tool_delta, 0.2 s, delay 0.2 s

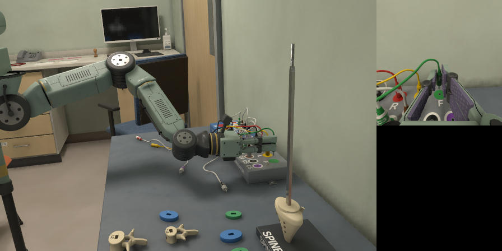R 211 362 947, 99 6 9, 9 -1 -100, 11. Base. Camera 1221, -2 30 95, 100 6 0

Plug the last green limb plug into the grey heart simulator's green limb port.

R492503500500500500489 B500500500
